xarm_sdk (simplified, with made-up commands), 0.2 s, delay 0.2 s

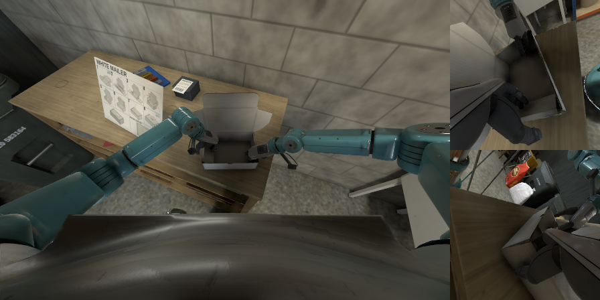R 418 -134 25, 30 -2 -95, -6 100 -4, 3, tips 14 35 124, 21 54 126, 4 54 124. L 432 87 62, -6 30 -95, -42 86 30, 54, tips 15 -12 125, 21 -80 125, 4 -82 126. Base. Head 0 60. Camera 95 0 641, 51 0 -86, 0 -100 0
right.set_servo_cartesian([418.1, -133.8, 24.8, -177.8, 17.2, -175.9])
right.set_gripper_position(29)
right.move_thumb(14.1, 35.4, 124.1)
right.move_index(21.0, 53.5, 125.5)
right.move_middle(3.7, 53.8, 124.5)
left.set_servo_cartesian([431.7, 87.4, 62.5, 162.5, 4.3, -155.1])
left.set_gripper_position(480)
left.move_thumb(15.0, -11.8, 124.5)
left.move_index(20.8, -80.1, 125.1)
left.move_middle(4.2, -81.8, 126.2)
base.move(0.0, 0.0, 0.0)
head.move(0.1, 59.6)

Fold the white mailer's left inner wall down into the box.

right.set_servo_cartesian([417.3, -134.8, 20.0, -177.5, 16.9, -175.6])
right.set_gripper_position(0)
right.move_thumb(17.6, 63.6, 111.0)
right.move_index(19.3, 31.9, 114.7)
right.move_middle(4.2, 50.0, 122.8)
left.set_servo_cartesian([444.0, 90.4, 38.3, 170.5, 9.5, -169.0])
left.set_gripper_position(462)
left.move_thumb(14.7, -13.5, 124.4)
left.move_index(20.7, -79.8, 126.0)
left.move_middle(3.8, -80.7, 125.2)
base.move(-0.1, 0.0, 0.0)
